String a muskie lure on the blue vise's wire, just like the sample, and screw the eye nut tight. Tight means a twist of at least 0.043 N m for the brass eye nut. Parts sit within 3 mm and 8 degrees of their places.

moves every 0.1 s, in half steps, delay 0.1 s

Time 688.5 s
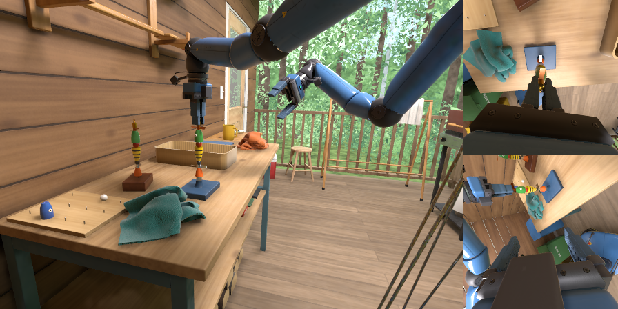C514 R539513484435562456543578546094e621513453 L472527466500600500553500585013e522470403

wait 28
L501500499500498500500
hold
hold
hold
hold
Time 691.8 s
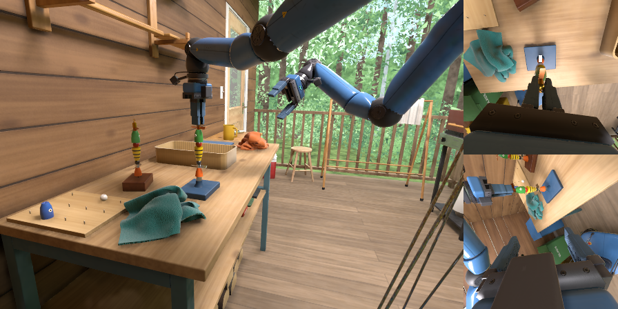C514 R539513484435562456543578546094e621513453 L472527466500600500553500585013e522470403

hold
L500500500500502500500
hold
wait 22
L501500499500498500500
hold
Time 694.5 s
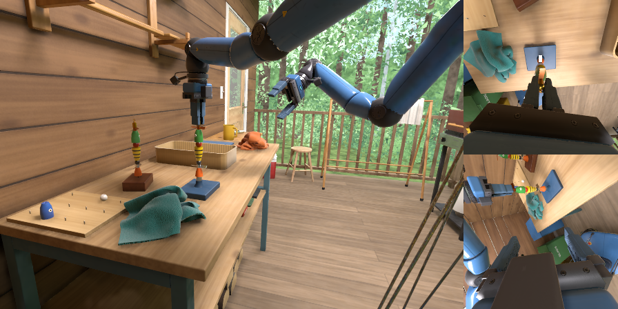C514 R539513484435562456543578546094e621513453 L472527466500600500554500584013e522470403

hold
hold
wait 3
L501500499500502500500
hold
hold
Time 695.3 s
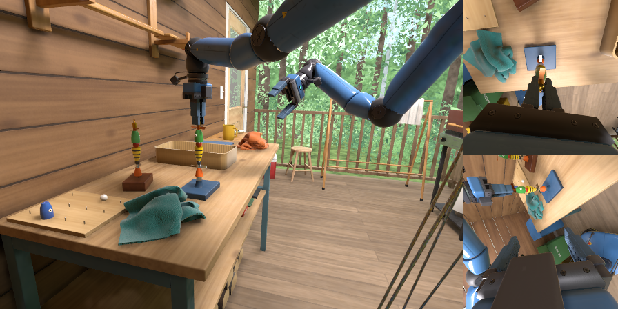C514 R539513484435562456543578546094e621513453 L472527466500600500554500584013e522471403

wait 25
L501500499500498500500
hold
hold
hold
hold
hold
hold
L501500499499502499500
hold
